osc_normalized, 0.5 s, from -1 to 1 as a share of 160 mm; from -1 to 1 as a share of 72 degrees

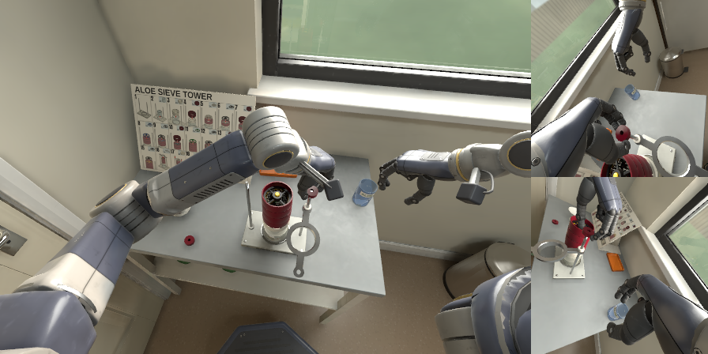R 391 -339 234, 0 0 -100, 82 58 0, 44, tips 15 17 124, 24 76 125, 6 76 125, -10 40 66, -22 39 60. L 402 -139 251, -1 0 -100, -57 82 0, 25, tips 15 -26 124, 24 -66 125, 6 -65 126, -10 -40 66, -21 -39 59. Base. Head -5 52. Camera 108 -9 683, 62 -5 -79, -9 -100 0

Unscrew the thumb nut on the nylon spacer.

[0.000, 0.000, 0.000, 0.000, 0.000, 0.000, 0.08, 0.000, 0.000, 0.000, 0.000, 0.000, 0.000, 0.000, 0.000, 0.000, 0.000, 0.000, 0.000, 0.000, 0.000, 0.000, -0.003, -0.002, 0.000, 0.001, 0.001, 0.007, 0.83, 0.006, -0.043, -0.010, -0.002, 0.020, -0.002, 0.000, 0.015, -0.011, 0.000, 0.000, -0.028, 0.005, 0.005, -0.028, 0.000, 0.000, 0.000, 0.000, 0.000]
